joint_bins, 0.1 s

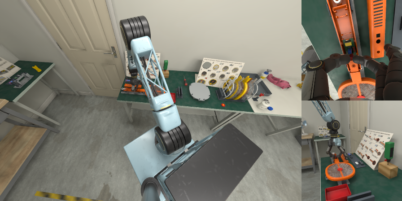R joints 8 48 -4 102 9 30 36, 718 -114 58, 0 3 -100, 58 -81 -2, 4, tips 0 -16 158, 30 95 176, 0 12 160, -30 95 176. Torso joints 572. Camera -1 164 913, 48 -32 -82, -55 -83 0

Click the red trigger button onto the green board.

128 128 128 128 128 128 128 0 128 128 128 128 128 128 128 128 128 128 128 128 128
